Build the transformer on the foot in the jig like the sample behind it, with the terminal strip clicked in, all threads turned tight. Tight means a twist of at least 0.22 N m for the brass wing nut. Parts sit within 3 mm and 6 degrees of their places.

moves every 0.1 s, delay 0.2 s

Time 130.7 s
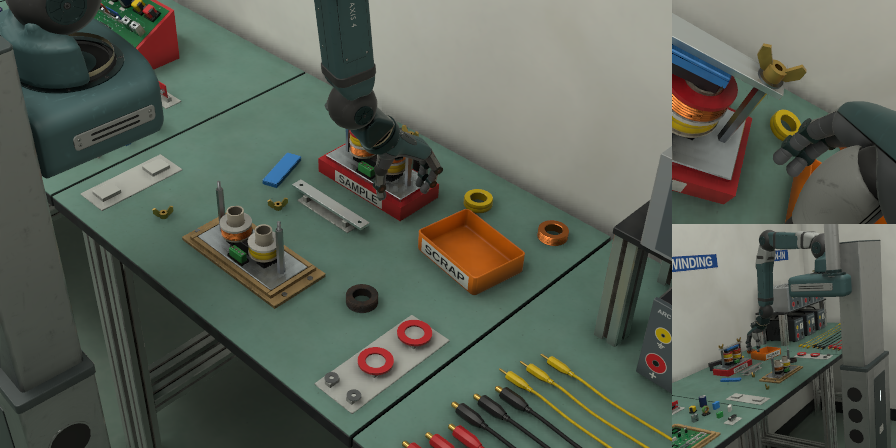C538 R532763609493600505592504539061t515509624i524585626m507585626e490624580

R547514520501502500500
R543512518501502500500
R538511515501502500500
R533510513
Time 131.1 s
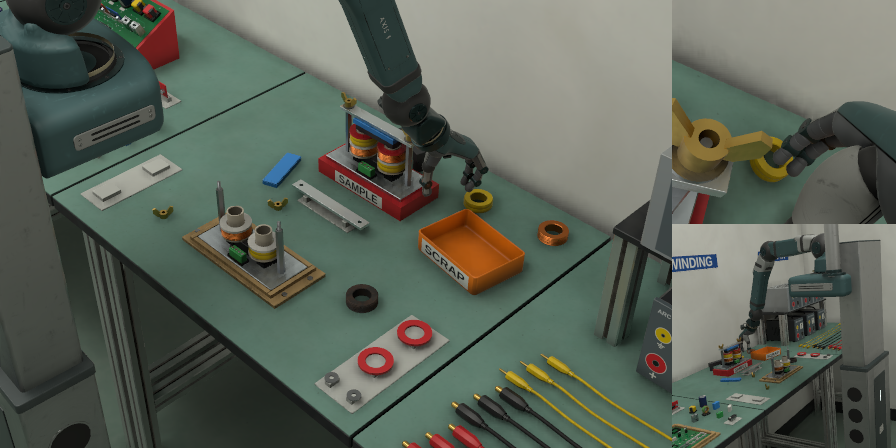C538 R551768618491599506593506536061t515509624i524585626m507585626e491638579

R528508512501501499500
R516504507
R505501502
hold
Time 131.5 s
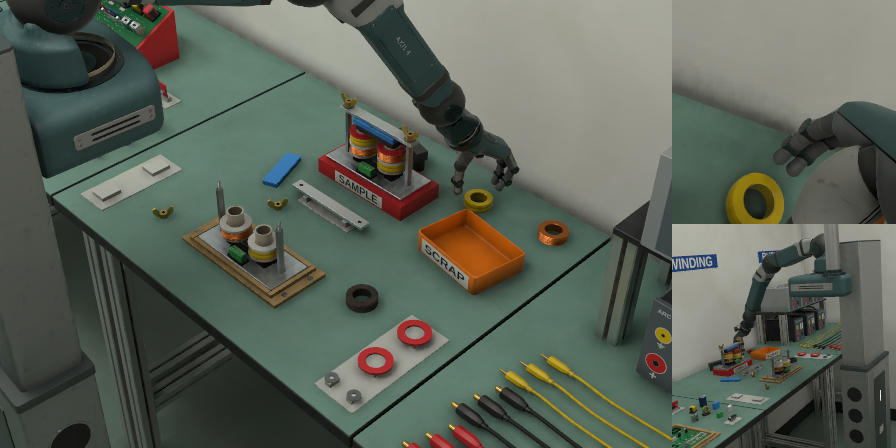C538 R562772623491599507594506534061t515509624i524585626m507585626e490651578

R500500500500500500500
hold
hold
R499502500502503500500t500501500m500499500
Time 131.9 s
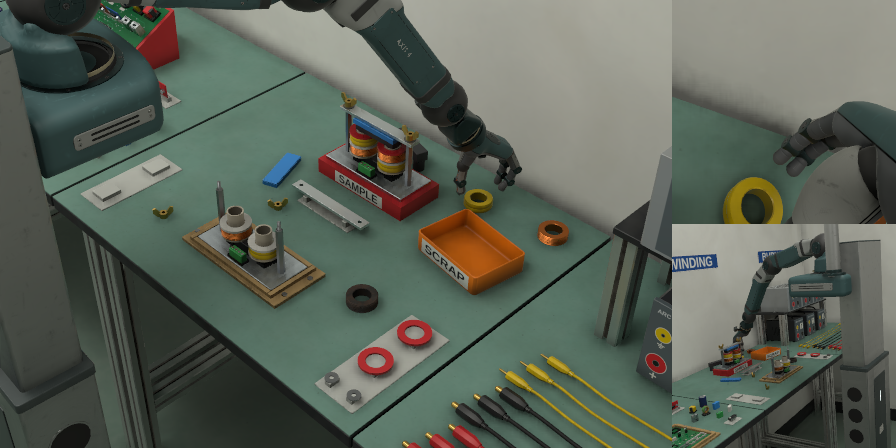C538 R562772623491599507594506534061t515509624i524585626m507585626e490652578

R499505499504506501500t500505500i500498500m500497500
R499508499505507501500t500501500i499500500m500499500
R499510499504506500500i500499500
R499513499502503500500
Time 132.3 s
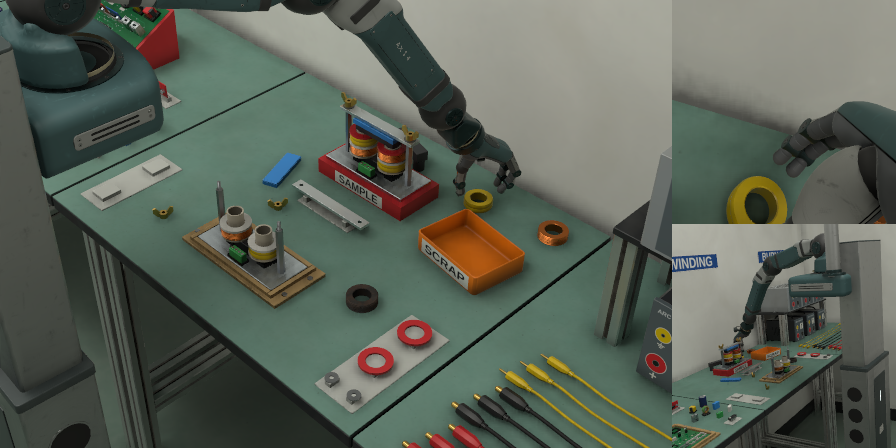C538 R562773623491599512596506528057t515512624i524584626m507583626e490653578

R500513499
R500509500
R500503500
hold
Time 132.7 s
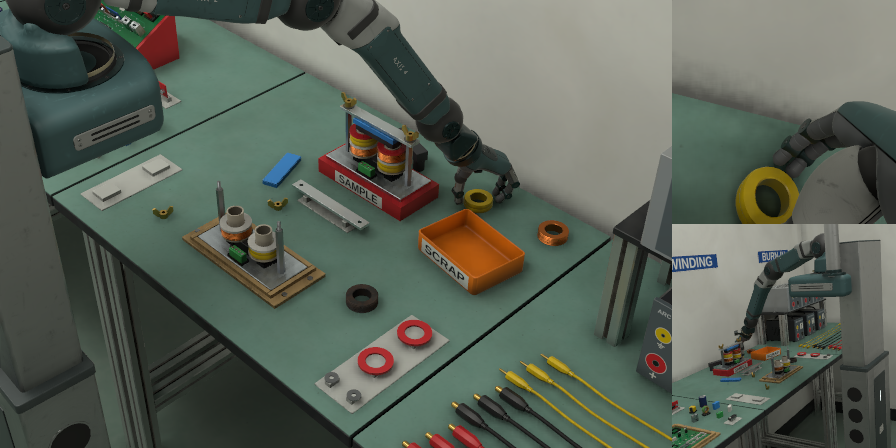C538 R562778623491599514597505526058t515511624i524584626m507584626e489659577

hold
Rt500505500i500495500m500495500
hold
Ri500495500m500495500
Rt500504500i500495500m500495500
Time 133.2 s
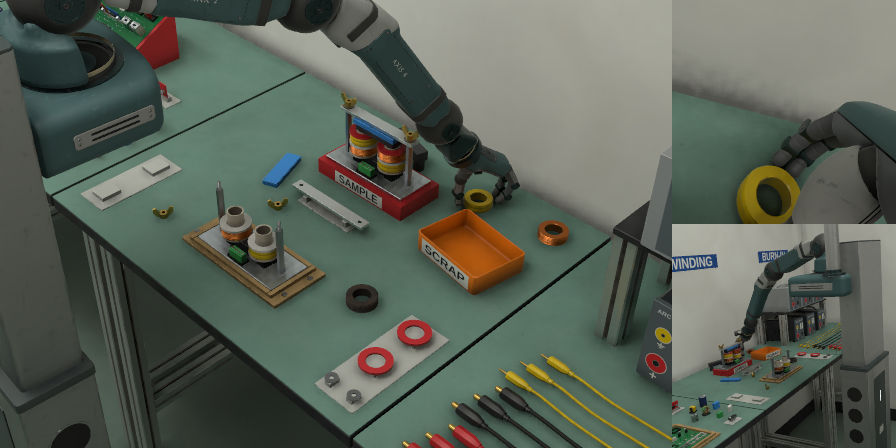C538 R562778623491599514596505526052t515513624i524581626m507581626e489659577

Rt500499500i500495500m500495500
Ri500494500m500495500
Rt500504499i500498499m500498499
Rt501514498i499497499m500497498
Rt501522497i499494499m499494498
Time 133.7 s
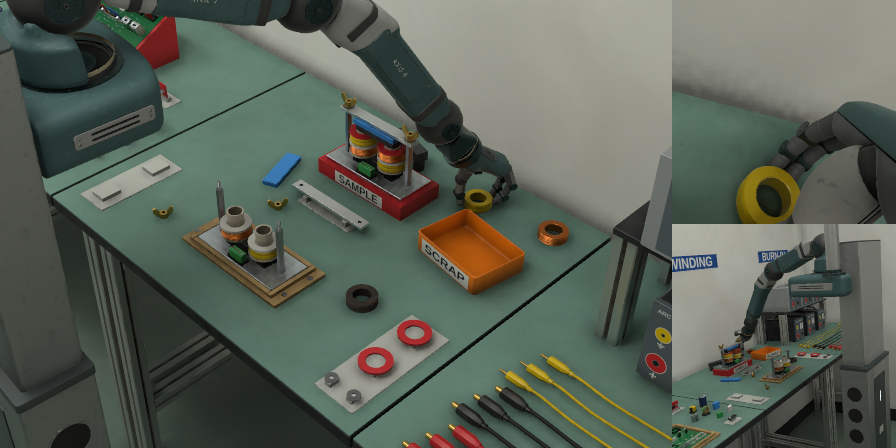C538 R562778623491599514596505526048t515512624i524575626m507576626e489659577

R500500500t501521497i499492499m499492498
R500498500t501520497i499489499m500490498
R500487500i499488498m500489497
R500474500
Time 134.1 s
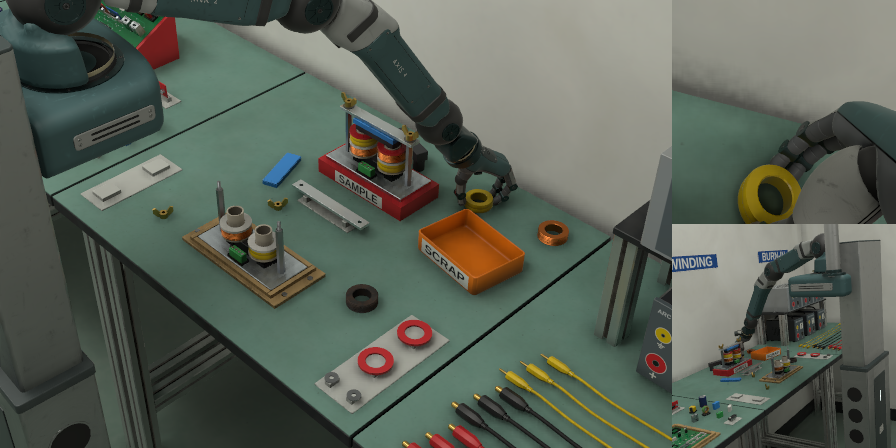C538 R562778623491599514596505526045t515517624i524577625m506577625e489659577

R500461500i499489498
R499452500
R497447499
R492447498
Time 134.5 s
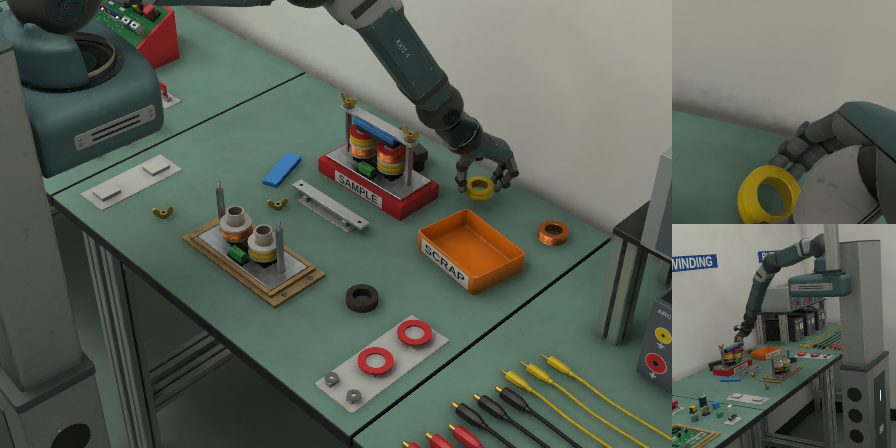C538 R562766623491599514597505526044t515516624i524576625m506576625e492641579

R483452496
R474457494500499501500
R465465491499498501500
R458470489
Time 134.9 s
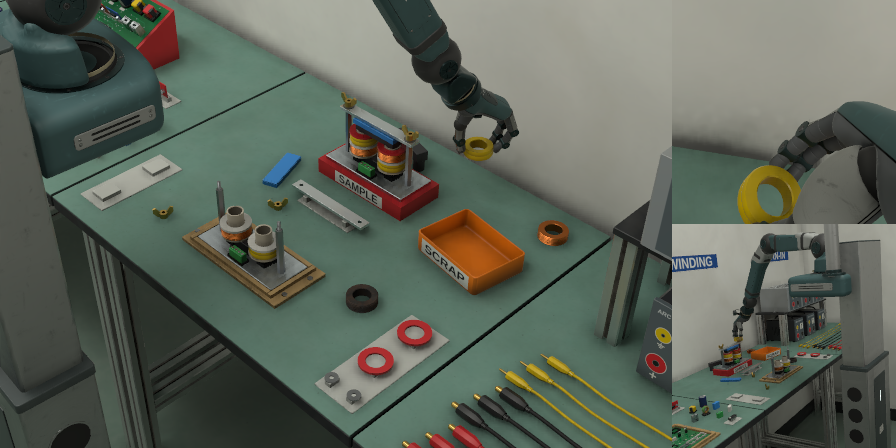C538 R557745621491599515596505526044t515516624i524576625m506576625e489617578

R453478488500498501500
R449483488500497500500
R448489487500497500500
R447493487500497501500
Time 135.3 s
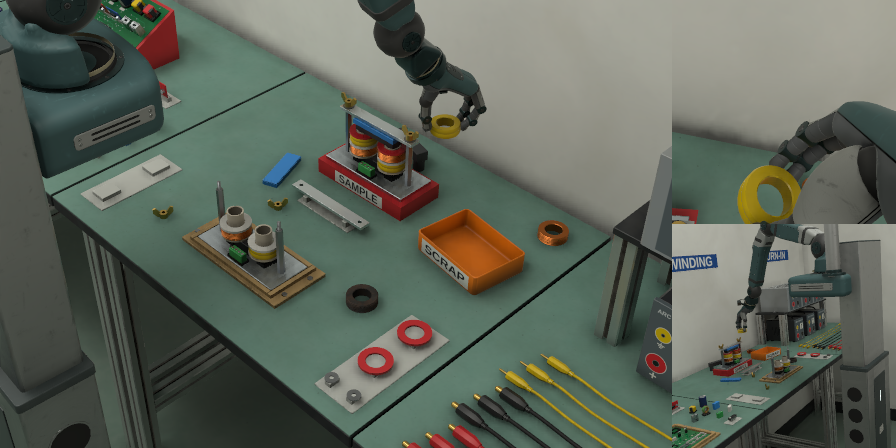C538 R539733615491599514596505529044t515516624i524576625m506576625e483600577

R447496487499497501500
R448498487499497501500
R448501487500496501500
R447504487500496501500
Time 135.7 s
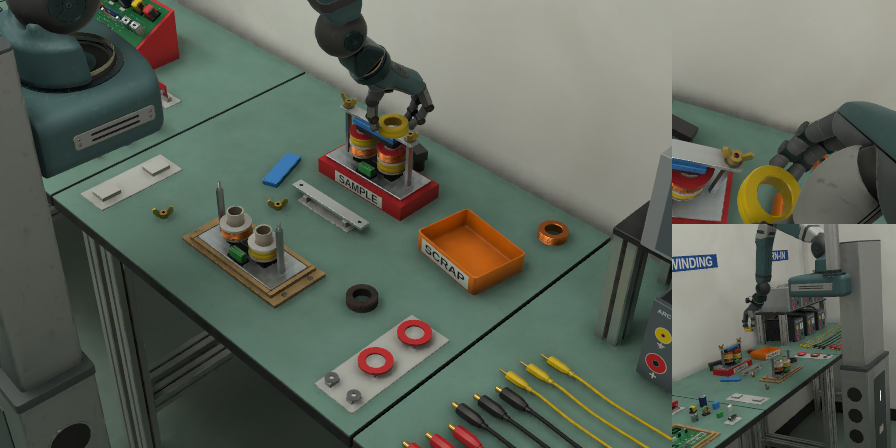C538 R517730609490599514594505533044t515516624i524576625m506576625e477592578

R447509487500495501500
R449513487500495500500
R451517488500495500500
R452521489500495501500
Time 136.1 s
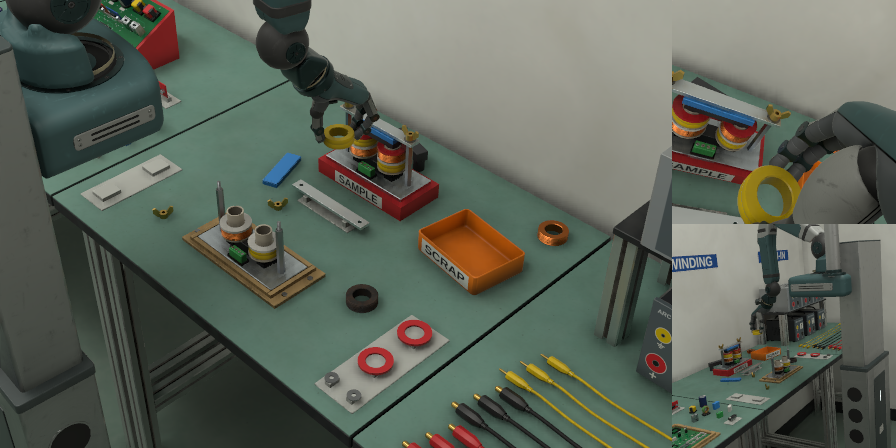C538 R495733602490599513592505539044t515516624i524576625m506576625e475593582

R454526489500494501500
R456530489500494500500
R459530490500493500500
R463528491500493501500
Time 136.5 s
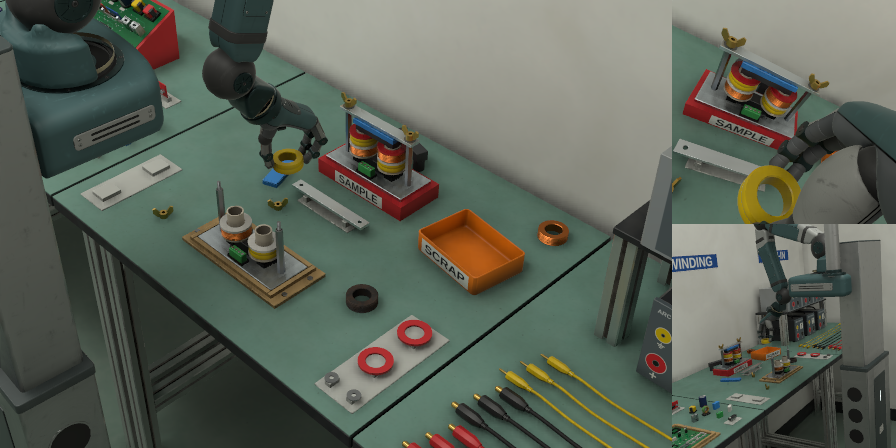C538 R475743596488599512589505546044t515516624i524576625m506576625e477608592

R469524492500494501500
R476518494500496500500
R486510497500497500500
hold
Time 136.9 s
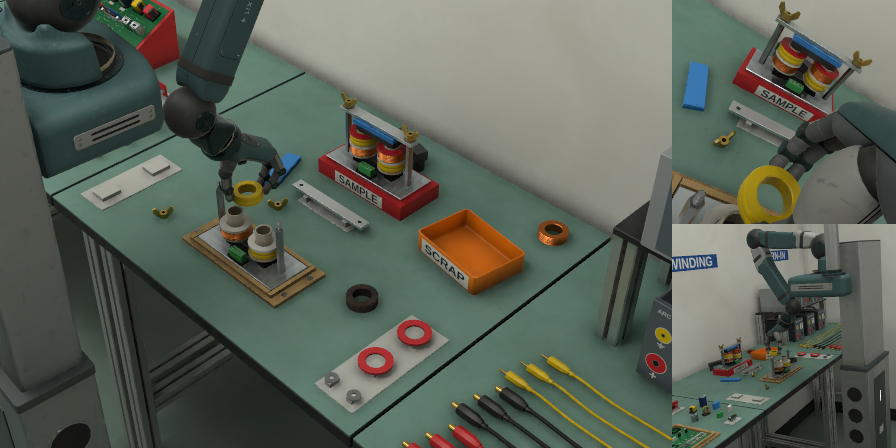C538 R460754592487599510584505554044t515516624i524576625m506576625e475626599

hold
hold
hold
R499501500500501501500
R499503500501501501500
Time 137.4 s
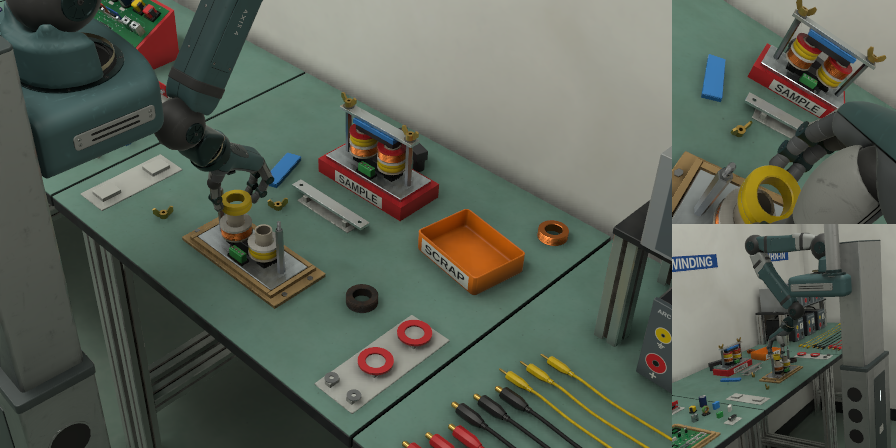C538 R458756592487599510583505556044t515516624i524576625m506576625e475627600

R499505500t502520496m500490498
R499506500
R500507500
R500509500
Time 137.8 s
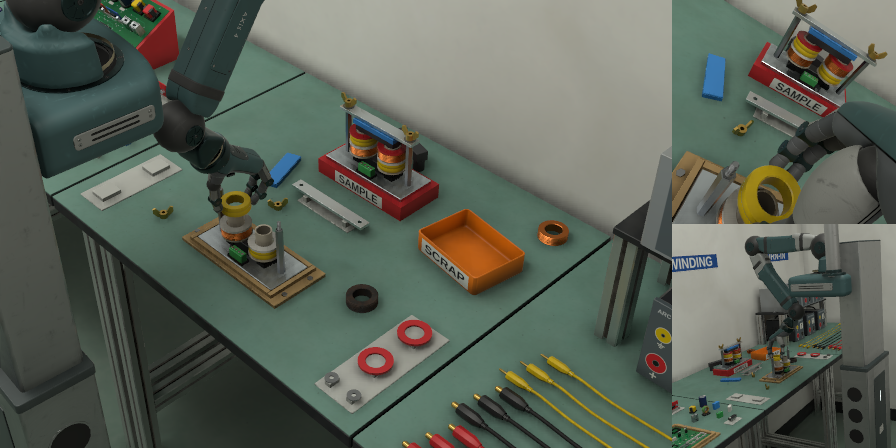C538 R457758592486598511583505555044t515516624i524576625m507576625e474630601

R500512499
R500514499
R501510500
hold
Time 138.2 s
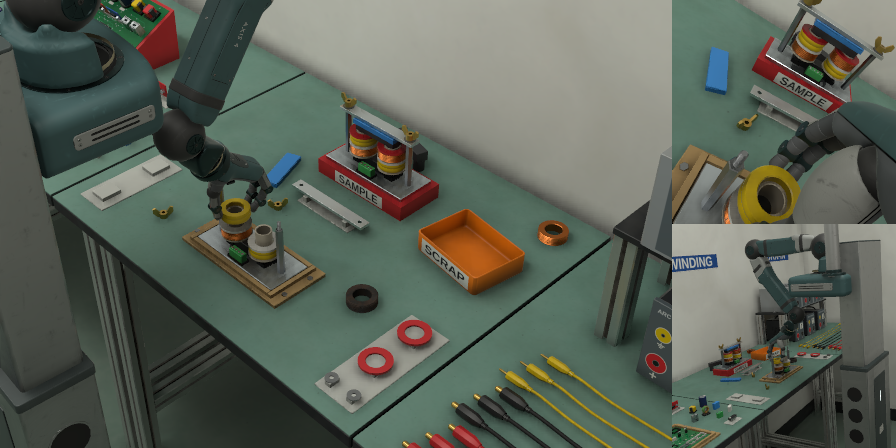C538 R457762592487598511583505555044t515516624i524576625m507576625e475635601

R500500500
hold
hold
Rt501510498i499495499m500495499
R500500500t501500500i500499500m500499500
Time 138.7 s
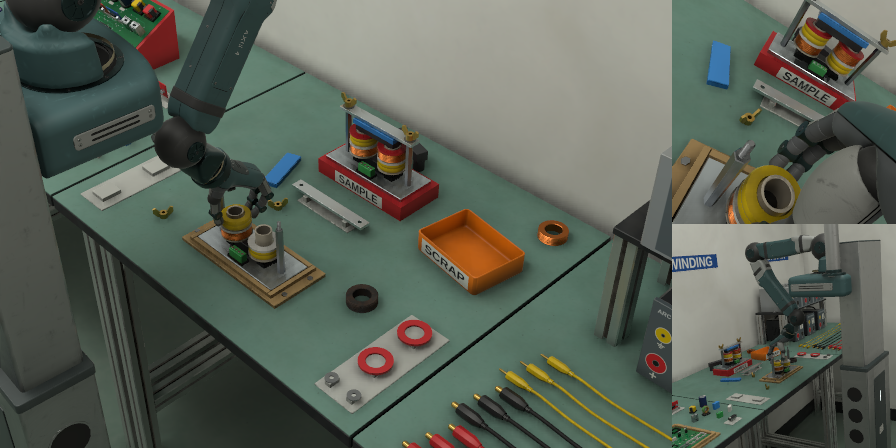C538 R457764592487598511583505555047t516514624i524576625m507576625e475636601

R500499500t500498500i500502500m500502500
R500497500t500496500i500504500m500505500
R500490500t500494500i500508500m500508500
R502483500500501500500
R511482500500503500500t500497500m500503500
R523485501500506500500
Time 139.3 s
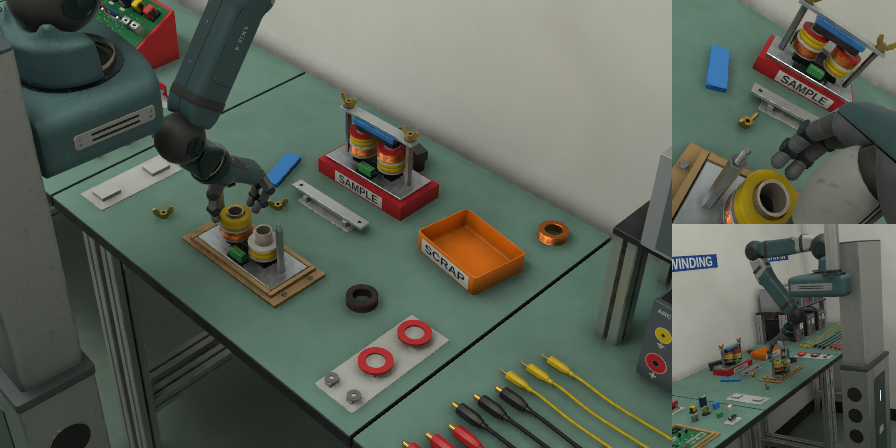C538 R458760592487598511584505554058t516510624i524583625m507583625e475632601

R537487501500508499500t500501500i499500500
R549487502499509499500
R555487502499509499500
R556488501499508499500
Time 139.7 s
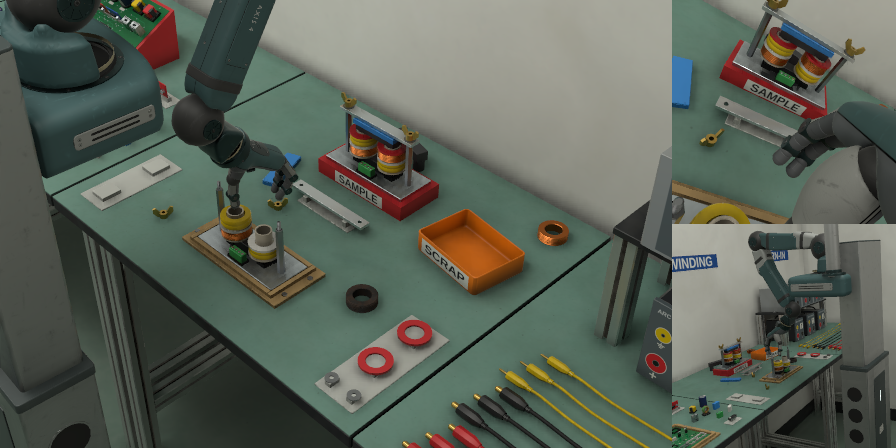C538 R472754593489599512589505545059t516509624i524584625m507584625e481619592

R556489501498507498500
R557489501498505498500
R557490501498504498500
R557491501498503498500
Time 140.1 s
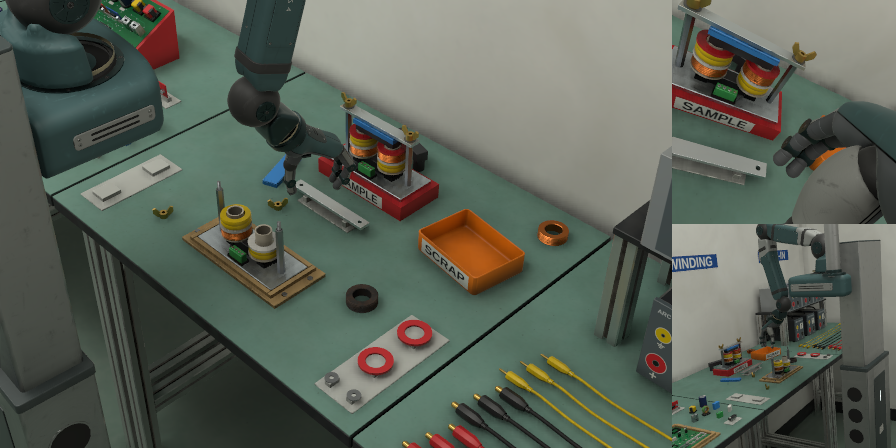C538 R496749595492599511593504536059t516510624i524584625m507584625e485609581

R556491501498502498500
R557490501498501498500
R556491501498501498500
R556491501498501498500
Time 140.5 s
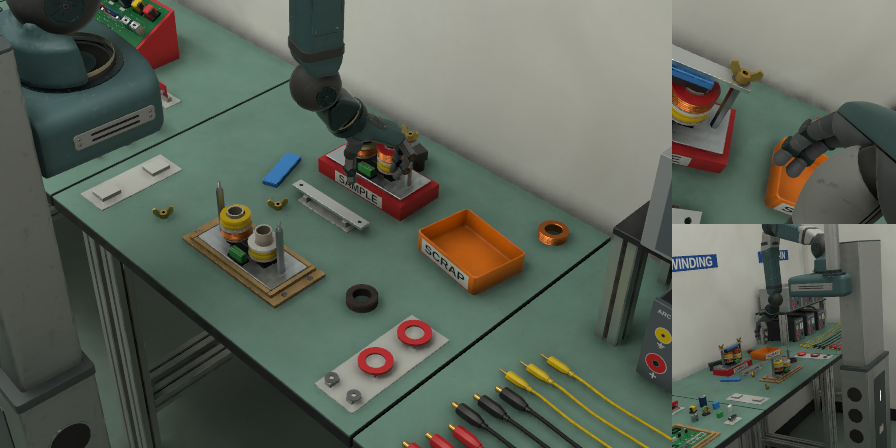C538 R521745596494600508595503532059t516510624i523584625m507584625e487605574

R555492501498500498500
R553494502498500498500
R550499501498500498500
R547502501498500498500
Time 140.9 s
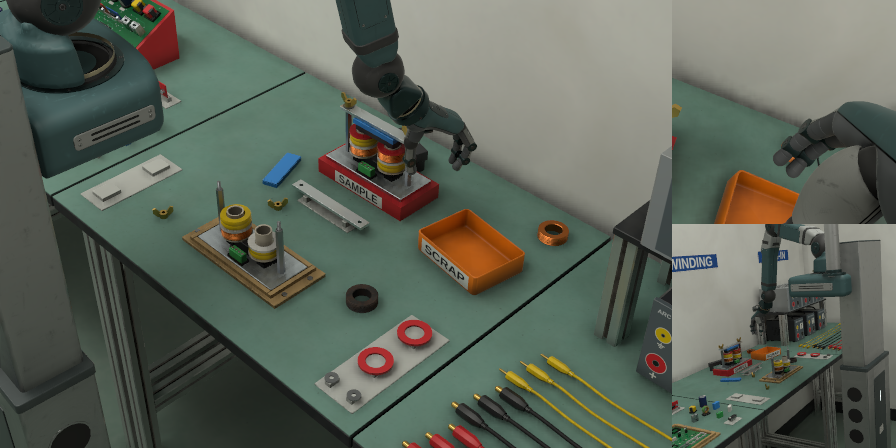C538 R544742598497600505595502531059t516510624i523584625m507584625e490607570

R546506501498500499500
R548507501498500498500
R552508502
R552508502499500498500
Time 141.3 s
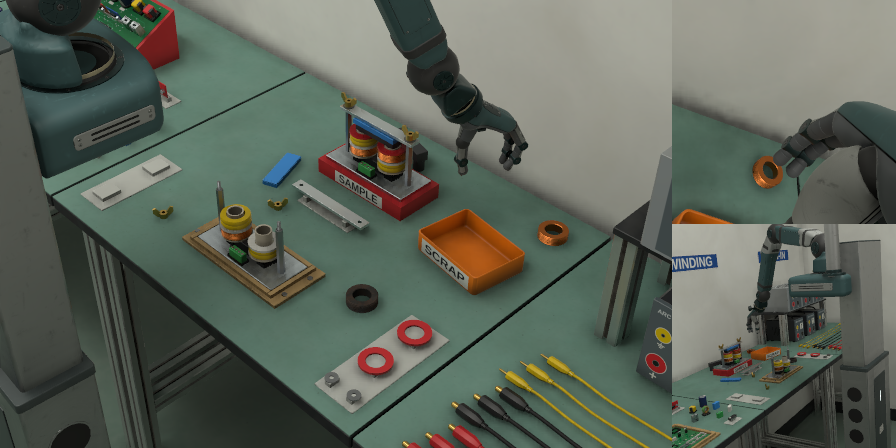C538 R565744599498600502595501532059t516510624i523584625m507584625e494618568

R545507501499500499500
R537506501
R533506502500500499500
R531505501500500498500
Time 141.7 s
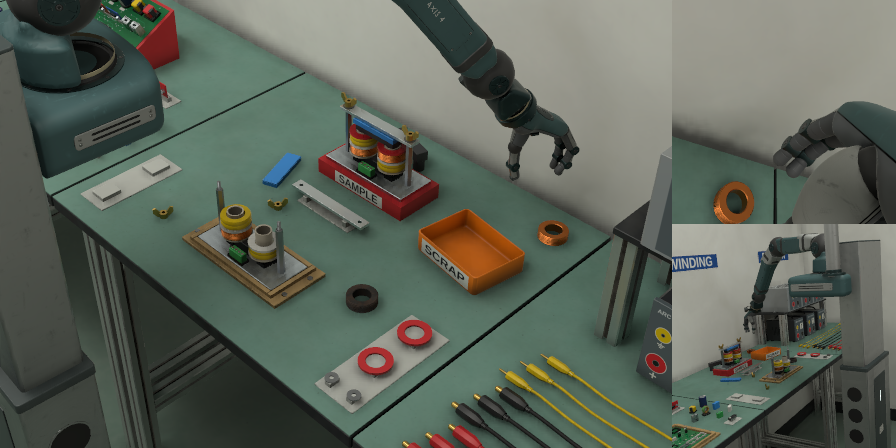C538 R584747600499600500595501531059t516510624i523584625m507584625e497635566

R519503500
hold
R501499500
hold
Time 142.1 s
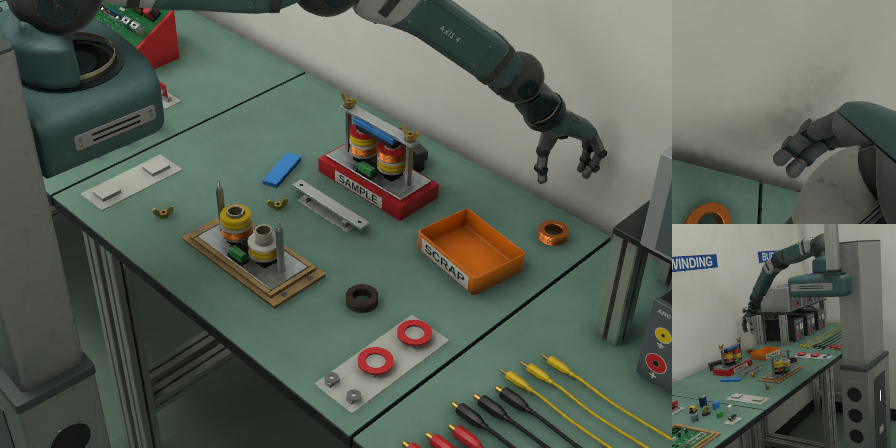C538 R592749600500600500595500531059t516510624i523584625m507584625e497646565

R500500500500500500500
hold
R500504500e500505500
R500511500e500512500
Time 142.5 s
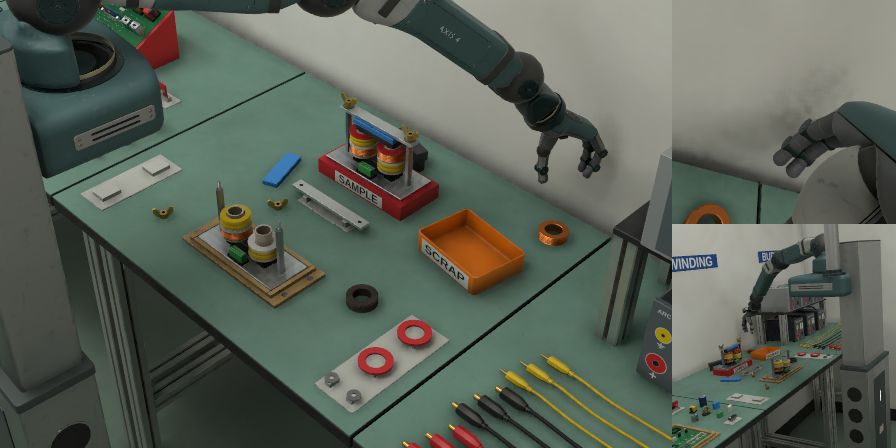C538 R593749600500600500595500531059t516510624i523584625m507584625e497646565

R500520500e500520500
R500525500e500526500
R500524500e499525500
R500519500e500520500
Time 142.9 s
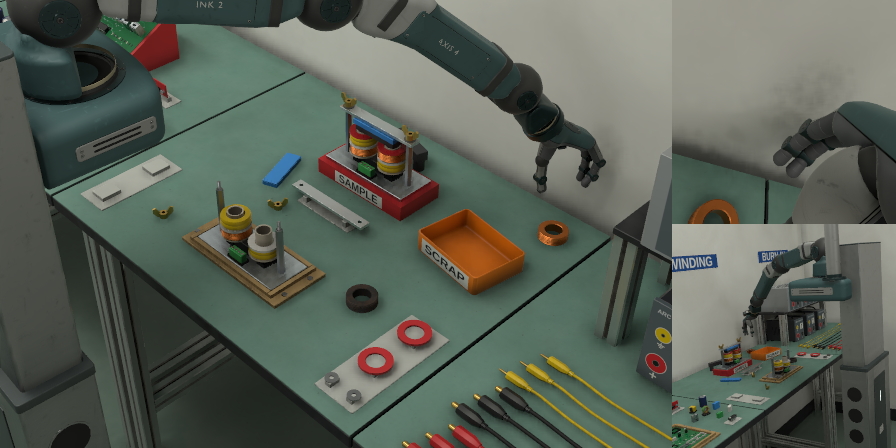C538 R592756600500600500595500531059t516510624i523584625m507584625e497654565

R500517500e500517500
R500517500e500517500
R500517500e500517500
R500516500e501516500
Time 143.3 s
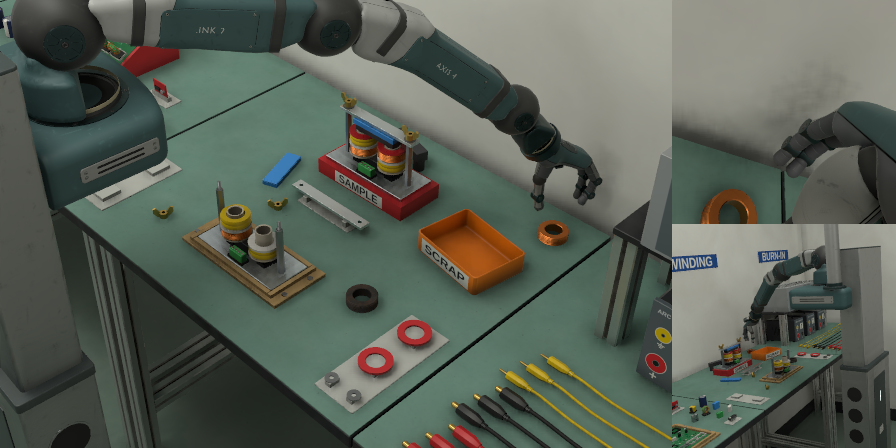C538 R592764600500600500595500531059t516510624i523584625m507584625e496663565

R500516500e501516500
R500514500e501513500
hold
hold
